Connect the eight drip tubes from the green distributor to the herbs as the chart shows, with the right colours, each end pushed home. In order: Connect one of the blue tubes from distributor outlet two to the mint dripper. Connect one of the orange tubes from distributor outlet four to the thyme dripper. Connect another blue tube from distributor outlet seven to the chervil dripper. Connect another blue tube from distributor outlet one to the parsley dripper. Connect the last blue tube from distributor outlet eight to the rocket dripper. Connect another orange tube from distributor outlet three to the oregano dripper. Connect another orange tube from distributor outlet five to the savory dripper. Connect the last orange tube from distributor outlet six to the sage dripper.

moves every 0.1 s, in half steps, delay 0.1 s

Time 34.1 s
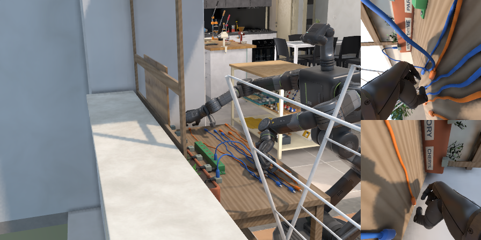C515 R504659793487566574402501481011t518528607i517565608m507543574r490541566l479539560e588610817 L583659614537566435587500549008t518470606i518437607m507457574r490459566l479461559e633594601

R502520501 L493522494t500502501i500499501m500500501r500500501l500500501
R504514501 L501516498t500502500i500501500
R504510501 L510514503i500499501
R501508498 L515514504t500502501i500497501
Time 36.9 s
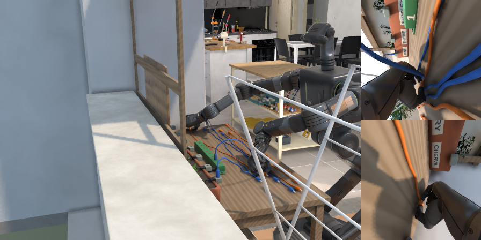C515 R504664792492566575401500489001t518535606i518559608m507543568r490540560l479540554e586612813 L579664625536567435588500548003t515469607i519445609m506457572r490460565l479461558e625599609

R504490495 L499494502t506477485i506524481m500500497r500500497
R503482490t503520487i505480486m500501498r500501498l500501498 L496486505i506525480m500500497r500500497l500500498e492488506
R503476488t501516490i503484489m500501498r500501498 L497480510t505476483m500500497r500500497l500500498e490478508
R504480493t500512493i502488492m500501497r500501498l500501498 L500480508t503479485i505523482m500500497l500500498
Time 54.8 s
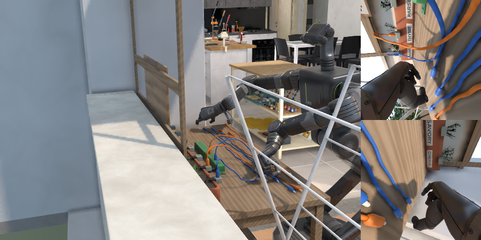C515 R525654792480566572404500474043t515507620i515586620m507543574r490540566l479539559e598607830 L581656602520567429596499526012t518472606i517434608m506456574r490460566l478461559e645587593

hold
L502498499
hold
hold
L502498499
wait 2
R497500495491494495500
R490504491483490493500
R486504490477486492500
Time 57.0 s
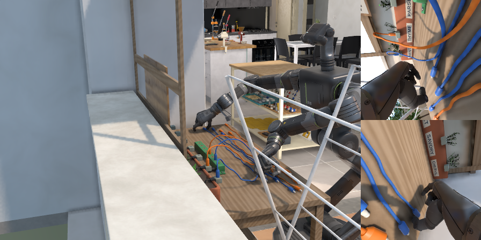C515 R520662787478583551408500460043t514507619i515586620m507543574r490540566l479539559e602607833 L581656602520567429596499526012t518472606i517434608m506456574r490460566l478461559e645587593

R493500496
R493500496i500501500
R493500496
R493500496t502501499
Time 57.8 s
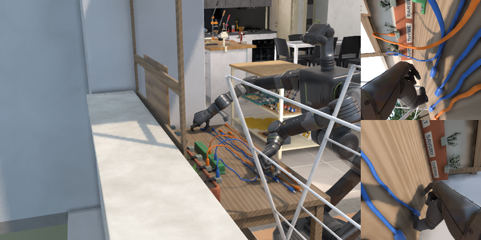C515 R517662786478583551408500460036t516511615i515582615m507543574r490540566l479539559e599608831 L581657602520567429596499526012t518472606i517434608m506456574r490460566l478461559e645587593

R509474505t501509497i501490499
R509482505506500502500t502509499i501495500e499486502
R511488505513500506500t501507500i501495500e498492499
R512494508517500507500t500499499i501496498
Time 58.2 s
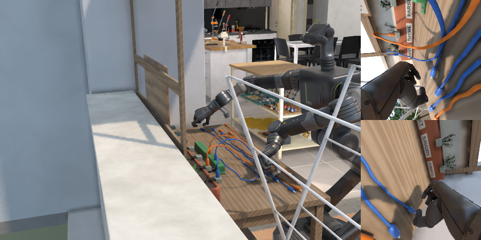C515 R518657787477582552408500460017t517524607i517569608m507543574r490540566l479539559e600606832 L581657602520567429596499526012t518472606i517434608m506456574r490460566l478461559e645587593

R514498508519500507500t500507496i502486494m500500498r500500497l500500498
R514498508518500509500t500499500i500499500m500500501r499500500l500500501
R514502508518500509500t500501501r500500501l500500501
R512502508517500507500
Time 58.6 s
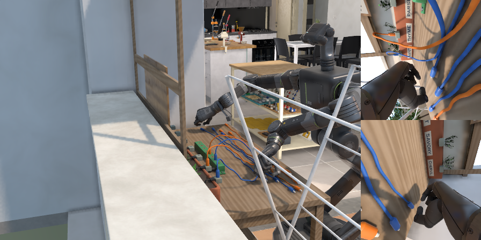C515 R520656788473574562409500460007t517530604i519560605m507543573r490540565l479539558e600606832 L581657602520567429596499526012t518472606i517434608m506456574r490460566l478461559e645587593

R509500505513500506500
R506498502
hold
hold
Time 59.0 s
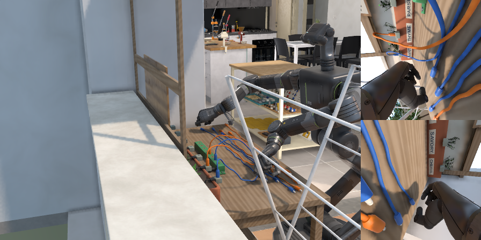C515 R522657790470567568409500460011t517528606i518566607m507543575r490540566l479539560e600607832 L581657602520567429596499526012t518472606i517434608m506456574r490460566l478461559e645587593

R501510502500488500500 L502502509499494502500
R503522503500476500500 L501508519498488501500
R505528504500480500500 L496512530498490501500
R504524501 L493514533
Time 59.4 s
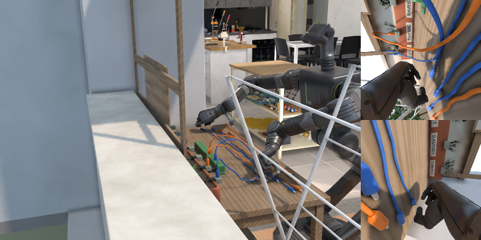C515 R522659790465567566412500453011t517528606i518566607m507543575r490540566l479539560e602607834 L581658604522567429595500530012t518472606i517434608m506456574r490460566l478461559e643588595

R501518498 L491514533
R501514498 L490514530
R502508501 L489514526e471506521
R502506501 L490514522
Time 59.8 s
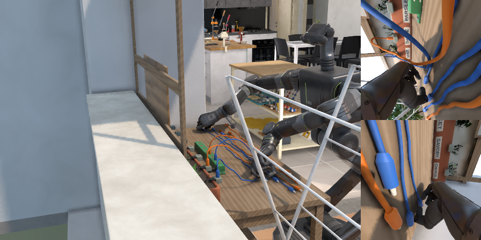C515 R522664790462567564414500449011t517528606i518566607m507543575r490540566l479539560e603608834 L579661610524566429595501532012t518472606i517434608m506456574r490460566l478461559e636591599

L489506511
L487502501
Ri500500501 L489500495
Rt501500501 L491500495
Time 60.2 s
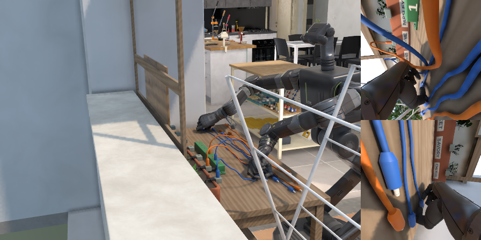C515 R522664790462567564414500449011t517528606i518566607m507543575r490540566l479539560e603608834 L576663613524566429595500532012t518472606i517434608m506456574r490460566l478461559e633592602

L494504498
L498510499
hold
hold
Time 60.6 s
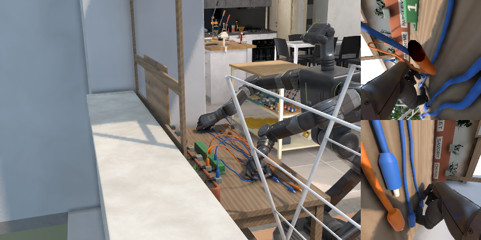C515 R522664790462567564414500449011t517528606i518565608m507543575r490540566l479539560e603608834 L574664612524566429595501532012t518472606i517434608m506456574r490460566l478461559e632593602

L502502499
Rt501505500i500495500 Lt500495500i501505500
hold
Ri501495500
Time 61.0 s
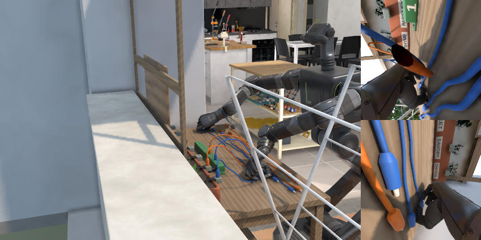C515 R522664790462567564414500449009t517529606i517565608m507543575r490540566l479539560e603608834 L574664612523566429595501532011t518471606i517435608m506456574r490460566l478461559e632593602

Ri501495500 Lt500498500i500499500
Ri501495500 Li500499500
Rt500502500i500495500 Lt500498500
Rt500502498i500496498m500500499r500500499 Lt500498500
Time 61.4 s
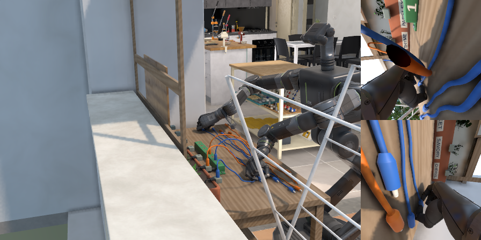C515 R521664790462567564414500449003t517533606i518560608m507543575r490540566l479539560e603608834 L574664612523567429595501532006t518467606i518435608m506456574r490460566l478461559e632593602

Rt501510494i502489493m500500497r500500497l500500498 Lt500498500
Rt503518489i504482488l501500497 Lt500498500
Rt503520488i504481487m500500497r500500497
Rt503522487i505479486m500500497r500500497l501501497
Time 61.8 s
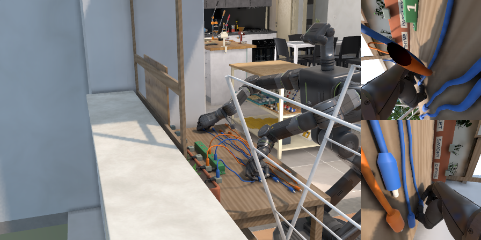C515 R521664790462567564414500449002t517534606i518559608m507543572r490540564l479539558e603608834 L574664612523566429595501532004t517465606i518435608m506456574r490460566l478461559e632593602

Rm500500497r500500497 Lt500499500
Rm500500497r500500497l500500498 Lt500499500
Rm500500497r500500497l500500498 Lt501499498i501504498
Lt501491494i502512494m500500497r500499498l500500498
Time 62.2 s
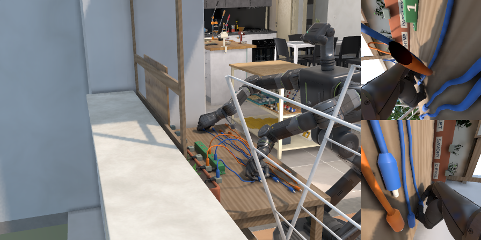C515 R522664790462567564414500449001t517535606i518559608m507543568r490540560l479540555e603608834 L574664612523567429595501532003t517464606i518435608m506456574r490460566l478461559e632593602

Rm500500497r500501498l500501498 Lt503483489i504519490r500500497l501500497
R504500499 L503498503t502482489i504519489m500500497r500500497
R507494498 L503494505i504519489m500500497r500500497l501499497
R508486494i505479485m500501498r499501499l500501499 L500486508i504520488m500500497r500500497
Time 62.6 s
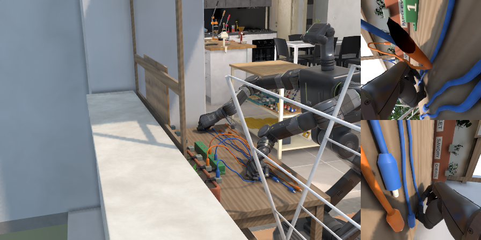C515 R522664790462567564414500449001t517535606i518559608m507543565r490541558l479541552e603608834 L574664612523566429595501532000t518462605i518437607m506456571r490460563l479461557e632593602

R508478492 L499478510t502482488m500500497r500500497l500500498
R506476491t503518489i504482488r500501498l500501499 L500478508t502481487i504521487m500500497r500500497l500500498
Rt502514492i503486491m500501498r500501498l500501498
Rt501510495i502489494 Lm500500497r500499498l500499498
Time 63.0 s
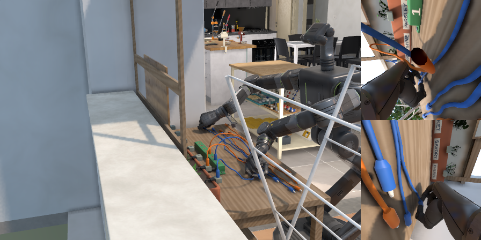C515 R523661789462567564414500449002t517534606i518558608m507544563r490542557l478542551e603607834 L574661614523566429595501532000t518462605i519438608m506456567r490460560l479460554e632592602

Rm500501499r500502499
Rm500500501l500499501
Lt502481487m500499498r500499499l500499499
hold
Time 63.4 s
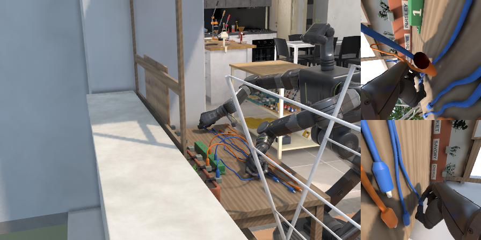C515 R523661789462567564414500449002t517534607i518558609m507545562r490544555l478542550e603607834 L574661614524566429595500532000t518462605i518438608m506456564r490459557l478459552e632591602

L502498501
R503498497 Lr499499499
hold
hold
hold
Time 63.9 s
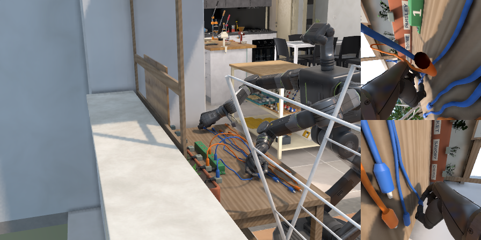C515 R523661788462567564414500449002t517534607i518558609m507545562r490544555l478542551e603607834 L574661614523566429595500532000t518462605i518438608m506455562r490458556l478458551e632591603

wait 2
R512492503 L516492502
R523488506 L531484508502500501500
R537480510494502500500 L546474515508500500500e524480482
R547472511486506498500 L557462520514502502500
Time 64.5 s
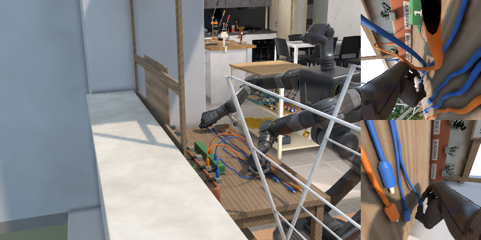C515 R526660789462567564414500449002t517534607i518558609m507545562r490544555l478542551e604607835 L577659616523567430595500532000t518462605i518438608m506455562r490458556l478458551e633591601

R553458512478510498500 L556442530522504502500
R555446513471512498500 L550424538529506502500
R544432512468514497500t502511494i503488492r500499501 L527410545533508501500
R531424508468514497500t502513493i503486491l501500500 L505408549533508501500e530456488
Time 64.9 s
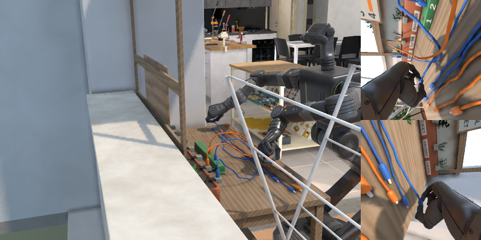C515 R536651791467577554410493456002t517534606i518558609m507545562r490544555l478542551e612602842 L588647623520578441596497528000t518462605i518438608m506455562r490458556l478458551e642585595

R515420504468514497500t502515491i502484489 L484416560533508501500e508458500
R504420501468514497500t501511494i499488492r499501499 L470430571533506501500e486468513
R487420494468514497500t502510495i501490493 L458448580532506503500e469480521
R472428490468514495500i502490494 L450464586534508503500e459490528
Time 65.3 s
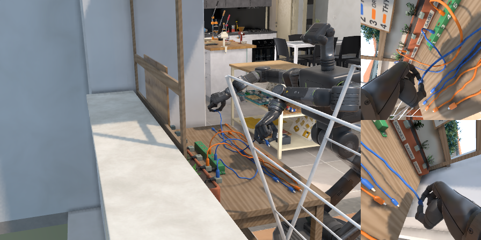C515 R539636792473589538407485468002t517534606i518558608m507545562r490543555l478542551e619595847 L584631636516590459597492521000t518462605i518438608m506455562r490458556l478458551e645577595

R453444483466514495500 L445480587532508503500e457496528
R437456481468514497500 L443486586532508503500
R430474477468514497500 L443492588532508503500
R426482476467514499500e457504474 L442490590534508503500
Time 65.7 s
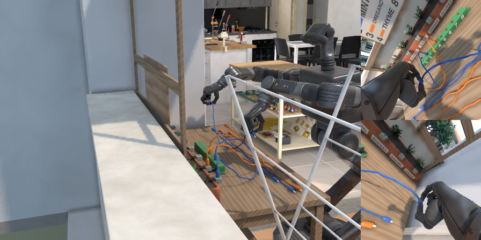C515 R528626788479596518403482481002t518534606i519558608m507545562r490544555l478542551e614595844 L572628655513597480599490514000t518462605i518438608m506455562r490458556l478458551e636576601

R426488476467514499500t501511494i501489493r500500501 L443490586534508503500
R426490476467514499500t502514493i502487492 L443492586534508503500
R428492476467514499500t502516491i503485490 L442492584534508505500e461516537
R427492478469514500500t502518489i504483488 L437494580534506505500
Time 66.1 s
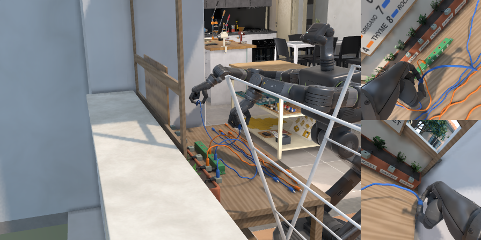C515 R513624782482598497402481495002t518534607i518558608m507545562r490544556l478542551e605596838 L559627675512599503599488505000t518462605i518438608m506455562r490458556l478458551e626580609

R426492476469514500500t502520488i504481487 L430498574534506505500
R426492476467514499500t503522486i505480485 L421504568534508503500
R424494475468514497500 L414506557534508503500
R426492476467514499500 L408510548532508505500
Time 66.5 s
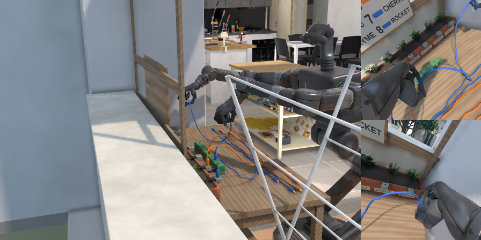C515 R497623777482595476402484509002t518534607i518558608m507545562r490544556l478542551e596599829 L544627691511596525599490497000t518462605i518438608m506455562r490458556l478458551e618585618

R428494474469514500500e458504447 L407522537532508505500
R428500476467514499500e459504443 L409534531534506505500
R432514477467514499500 L423556523534506505500
R439530479467514499500 L441574517534506505500
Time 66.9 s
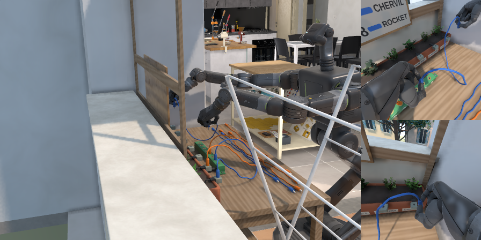C515 R481623771481588457403489521002t518534607i518558608m507545562r490544556l478542551e587600818 L525632700511588546599493490000t518462605i518438608m506455562r490458556l478458551e610595629

R462540488469514498500 L467580508532506505500
R483542493469514498500 L487570503532506505500
R498534499477512500500t502521487i504481487r500500499 L501550498524504504500
R502522499485508500500t501517490i503485490m500500499 L505532497514502504500
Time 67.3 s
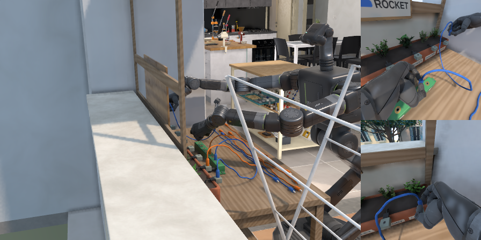C515 R474631768477577440405497532002t518534607i518558608m507545562r490544556l478542551e583605811 L518646703512576564599498484000t518462605i518438608m506455562r490458556l478458551e609611638

R504508499t501512493i503489493r500500498l500501499 L505514497506502502500
Rt501510495i502490494r500500499 L502506499502500501500
hold
R502498499m500500501r500500501l500500501
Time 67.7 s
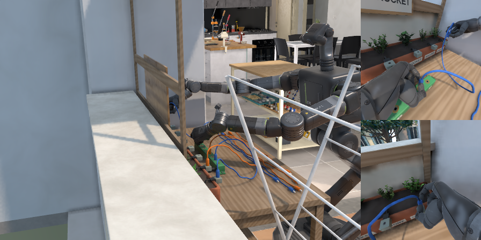C515 R474633768476574438406499535001t517535606i522558608m507545562r490544555l478543550e584608811 L518649703512573567599499483000t518462605i518438608m506455562r490458556l478458551e611616638

hold
hold
hold
R505494497 L505496497
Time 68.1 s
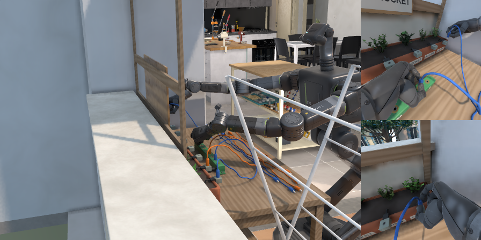C515 R474633768476575438406499535002t517535606i521558608m507545562r490544556l477542551e584608811 L518650703512573567599499483000t518462605i518438608m506455562r490458556l478458551e611616638

L505494497
hold
hold
hold
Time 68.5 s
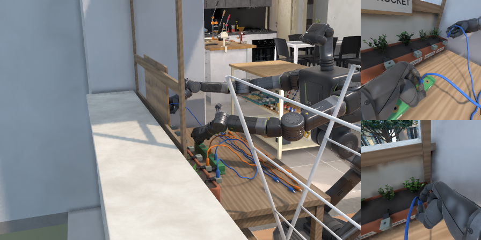C515 R474633768476575438406498534002t517535606i521558608m507545562r490544556l477542551e584608812 L519649703512573567599499483000t518462605i518438608m506455562r490458556l478458551e611616638

L502498499
hold
hold
Rt503509495i499489493
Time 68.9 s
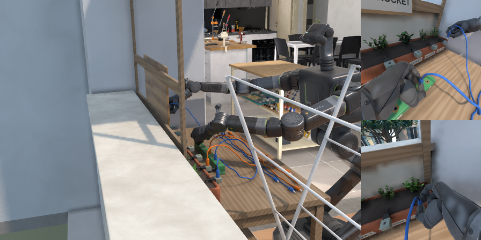C515 R474633768476575438406499534002t517535606i521558608m507545562r490544556l477542551e584608812 L519649703512573567599499484000t518462605i518438608m506455562r490458556l478458551e611616638

R502498499 L502498499
R501502496500500494500 L503502497
R500508494501500490500i502491494 L505506495
R500510494500500492500 L505508497
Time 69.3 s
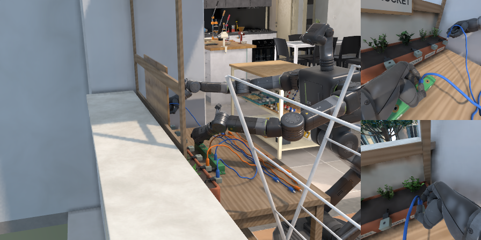C515 R474634768478575438406501534002t519534606i518557608m507545562r490544556l477542551e584607811 L519650702512573567599499483000t518462605i518438608m506455562r490458556l478458551e611616638

R503514497 L503508497
R504514501 L502508499e498498506
R504514499 L502510501
R502514499 L502512499
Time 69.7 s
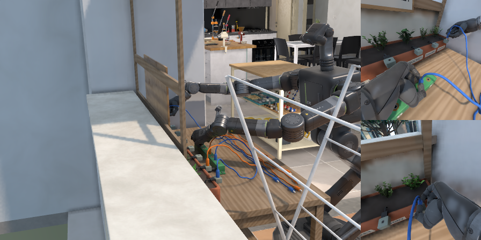C515 R473637768480576438406503534002t519534606i518558607m507545562r490544556l477542551e583608809 L519652702512573567599499483000t518462605i518438608m506455562r490458556l478458551e611617638

R503518497t501511495i502490495 L502518499
Rt501513494i503488494l501499500 L502516499
Rt501515492i503486492
Rt501517491i500483489
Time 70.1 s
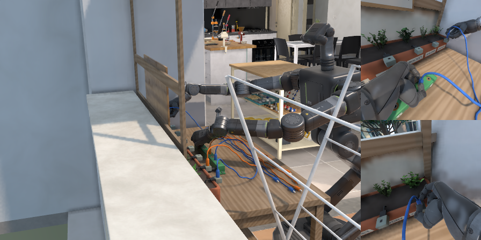C515 R474639768479575438406503535002t520534606i525557608m507545562r490544556l478542551e583609808 L519653702511573567599500484000t518462605i518438608m506455562r490458556l478458551e611617639

Rt502519489i499482487
Rt503522486i503479485
hold
Ri505480486
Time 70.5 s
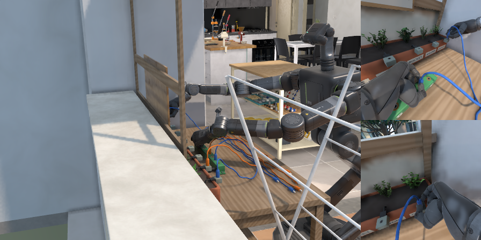C515 R473639767479575438406503535002t519534607i519558608m507545562r490543556l478541551e583609808 L519654702511573567599500484000t519462605i518438608m506455562r490458556l478458551e611617639

R504508499 L504510499
R506514502 L504516499
R506518502 L504522499
R506522502 L504526499498502499500
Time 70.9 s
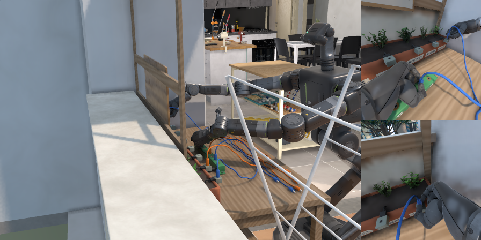C515 R473639768479575437406502535002t520534607i518558607m507545562r490543556l478541551e583609808 L519654702511573567599500484000t519462605i519438608m506455562r490458556l478458551e611617639

R504526499 L504528499
R502528499 L504530499
R502528499 L504526499
hold
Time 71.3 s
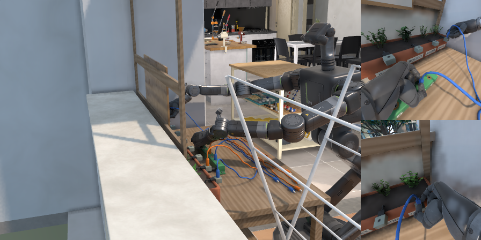C515 R474640768478575437406502535002t521534606i519557607m507545562r490543556l478541551e583610808 L519655702511573567599501483000t519462605i519438608m506455562r490458556l478458551e611618640

R503524497
hold
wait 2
R503510497t499513493i502488494 L502514499t501488494i502513494
R502504499t500501500i500498500 L502506499t500499500i500502500
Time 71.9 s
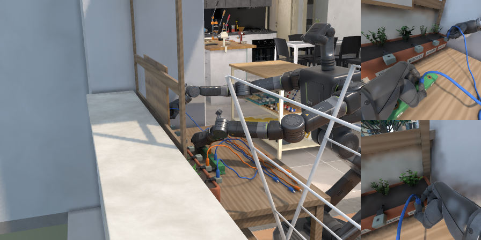C515 R474642769479575437406502535002t521535606i519557607m507545562r490543556l478541551e583610808 L519656702511573567599501483000t519462605i519438607m506455562r490458556l478458551e611619640

R502500499t500499500i500501500 L502502499t500501500i500499500
R502496499t500498500i500502500 L502496501t499502500i499498500
R504484499t500497500i499503500 L502486499t500503500i500497500
R505478504502500501500t500497501i499503500 L504478493t500503500i500497500
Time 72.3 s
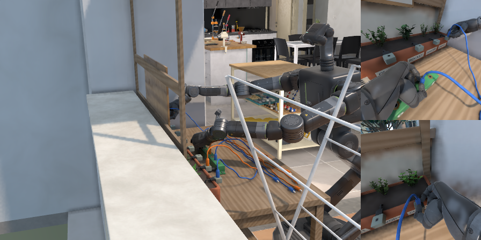C515 R474642769480576438406504535003t521533606i519558607m507545562r490543556l478541551e584610809 L518656702512574566599500483002t519464605i519438608m506455562r490458556l478458551e611618640

R507474506508498500500t499495501i499506500m500499504r500499502l500499501 L505470491494498500500t500503500
R507476506515494500500t498497500m500499506r500498506l501498505 L503464490485496500500t499504501i499499500m500501504r500501502l501502502
R508468508525492501500t498499499m500500506r500499504l501499504 L501448490475494499500t499504501m500502507r500502506l501502503
R513462514531490500500t498500499m499500506r500498506l501498503 L502434484469494498500m500502508l500502505e487426488
